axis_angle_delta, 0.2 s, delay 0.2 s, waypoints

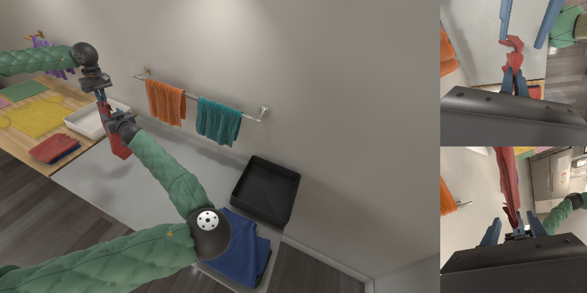R 765 31 432, 34 94 -9, -94 34 0, 55. L 788 94 451, -3 -8 -100, -94 34 1, 6. Base. Camera 288 -693 1011, 66 26 -70, 45 -89 9

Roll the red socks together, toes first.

right position: 1.5 4.1 -0.5; rotation: -0.21 0.05 -0.98 0.1
left position: 0.0 0.1 0.0; rotation: -0.25 -0.21 -0.95 0.1; gripper: 0.5
base: 0.0 0.0 0.0
